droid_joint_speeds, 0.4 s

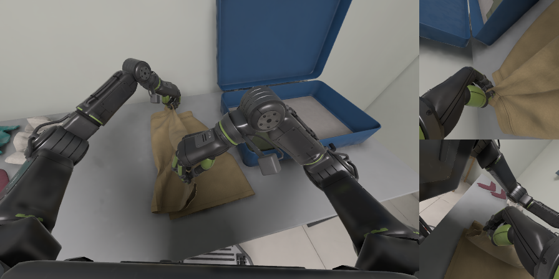R joints 56 19 -47 127 87 -84 -5, 267 50 934, -10 19 -98, -17 96 20, 0, tips 13 51 120, 23 54 125, 4 58 125, -12 52 121, -27 54 109. L joints 69 31 -55 70 67 -70 -34, 645 188 848, 19 22 -96, -52 85 9, 0, tips 19 -45 122, 21 -60 126, 5 -56 125, -12 -51 122, -28 -52 109. Torso joints 312. Base. Head 1 50. Camera 100 2 1276, 64 2 -77, 3 -100 0

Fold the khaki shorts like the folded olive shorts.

[0.00, -0.01, -0.01, 0.00, -0.01, 0.00, 0.02, 1.00, 0.000, 0.000, 0.000, 0.000, 0.000, 0.000, 0.000, 0.000, 0.000, 0.000, 0.000, 0.000, 0.000, 0.000, 0.000, -0.01, 0.02, 0.00, 0.02, 0.00, 0.00, 0.00, 1.00, 0.000, 0.000, 0.000, 0.000, 0.000, 0.000, 0.000, 0.000, 0.000, 0.000, 0.000, 0.000, 0.000, 0.000, 0.000, 0.000, 0.003, -0.005, 0.000, 0.00, 0.00]
